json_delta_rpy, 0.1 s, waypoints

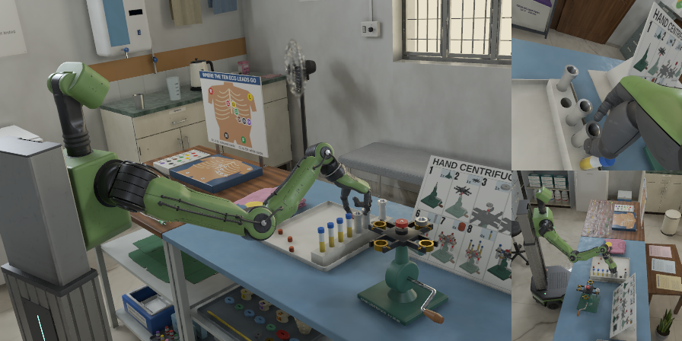R 611 -513 108, 0 0 -100, 51 -86 0, 18, tips 15 24 124, 15 70 125, 6 44 74, -10 40 66. Base. Camera -719 -1171 791, 74 58 -33, 58 -81 -10

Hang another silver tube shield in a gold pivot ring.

{"arm": {"position": {"x": 0.4, "y": 0.8, "z": -3.5}, "rotation": {"roll": 0.0, "pitch": 0.0, "yaw": -1.2}, "grip": 0.00, "thumb": {"thumb_x": 0.6, "thumb_y": 9.1, "thumb_z": -1.2}, "index": {"index_x": 0.6, "index_y": -9.7, "index_z": -1.1}, "middle": {"middle_x": 0.0, "middle_y": 0.0, "middle_z": -2.0}, "ring": {"ring_x": 0.0, "ring_y": 0.0, "ring_z": -2.0}}}
